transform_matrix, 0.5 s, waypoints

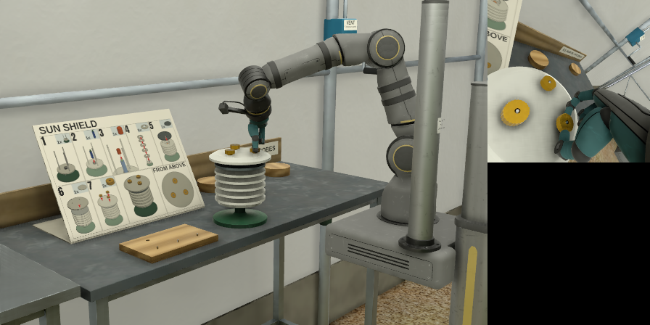R 390 193 1024, 0 0 -100, 53 -85 0, 10, tips 12 23 91, 21 54 92, 5 38 53. Base. Camera -686 1350 1355, 68 -70 -22, -72 -70 0
matrix: 0.846 0.533 0.002 0.390 0.533 -0.846 0.004 0.193 0.004 -0.002 -1.000 1.024; gripper: 0.010; thumb: 0.012 0.023 0.091; index: 0.021 0.054 0.092; middle: 0.005 0.038 0.053
base: 0.000 0.000 0.000

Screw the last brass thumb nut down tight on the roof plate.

matrix: 0.864 0.504 -0.002 0.391 0.504 -0.864 -0.002 0.193 -0.003 0.000 -1.000 1.023; gripper: 0.000; thumb: 0.017 0.037 0.085; index: 0.018 0.039 0.084; middle: 0.005 0.037 0.053
